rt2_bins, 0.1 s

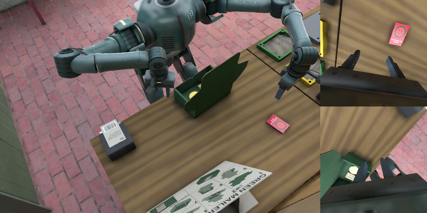R 320 -213 173, 0 0 -100, -63 -78 0, 38. L 559 246 110, -1 -1 -100, 19 -98 0, 77. Base. Camera 839 -442 957, -50 20 -84, 51 86 -9

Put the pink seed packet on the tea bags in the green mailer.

0 128 128 128 128 128 128 168 143 115 122 128 128 128 77 128 128 128
